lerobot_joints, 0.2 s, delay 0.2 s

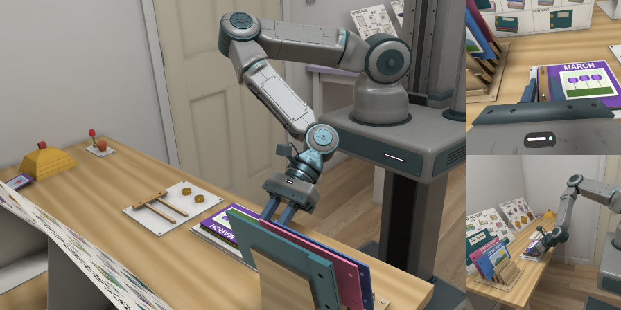R joints -143 -73 -125 136 15 -70 120, 549 113 42, 81 14 -57, 17 -99 0, 29. Torso joints 543. Base. Camera 939 646 515, -47 -78 -41, -83 55 -9
{"j1.pos": -143.0, "j2.pos": -73.0, "j3.pos": -124.9, "j4.pos": 136.4, "j5.pos": 14.9, "j6.pos": -69.5, "j7.pos": 120.4, "grip.pos": 26, "t1.pos": 542.6, "forward.pos": 0.0, "left.pos": 0.0, "turn_left.pos": 0.0}

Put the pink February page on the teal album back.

{"j1.pos": -142.9, "j2.pos": -70.7, "j3.pos": -123.8, "j4.pos": 137.2, "j5.pos": 16.7, "j6.pos": -68.9, "j7.pos": 120.7, "grip.pos": 31, "t1.pos": 540.5, "forward.pos": 0.0, "left.pos": 0.0, "turn_left.pos": 0.0}
